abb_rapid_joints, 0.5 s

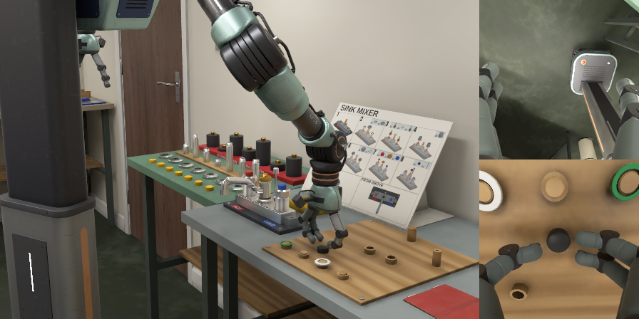R joints -31 44 82 48 -54 -69, 220 -513 16, 0 0 -100, 46 89 0, 33, tips 0 -26 129, 12 24 131, -12 24 131. L joints -43 141 118 -69 30 -53, 411 361 322, 0 0 -100, 0 -100 0, 126, tips 0 75 145, 12 -74 147, -12 -74 147. Torso joints 944. Base. Camera -973 -981 531, 84 48 -24, 50 -87 0
T_ROB_R: MoveAbsJ [-30.7,44.3,82.1,48.1,-53.7,-69.2], vmax, fine, tool0;
T_ROB_R: g_MoveTo 32.5;
T_ROB_R: Set_thumb [0.0,-25.7,129.1];
T_ROB_R: Set_index [11.5,23.8,131.2];
T_ROB_R: Set_middle [-11.5,24.0,131.2];
T_ROB_L: MoveAbsJ [-43.0,141.0,118.4,-69.2,29.5,-52.5], vmax, fine, tool0;
T_ROB_L: g_MoveTo 126.1;
T_ROB_L: Set_thumb [0.0,75.2,145.4];
T_ROB_L: Set_index [11.5,-74.1,146.5];
T_ROB_L: Set_middle [-11.5,-74.1,146.5];
Set_torso [943.9];
Set_base [0.0,0.0,0.0];

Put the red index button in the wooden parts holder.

T_ROB_R: MoveAbsJ [-30.9,45.7,102.1,41.3,-67.8,-43.6], vmax, fine, tool0;
T_ROB_R: g_MoveTo 32.2;
T_ROB_R: Set_thumb [0.0,-24.9,129.5];
T_ROB_R: Set_index [11.5,24.2,130.2];
T_ROB_R: Set_middle [-11.5,24.4,130.2];
T_ROB_L: MoveAbsJ [-43.1,141.0,118.4,-69.2,29.5,-52.6], vmax, fine, tool0;
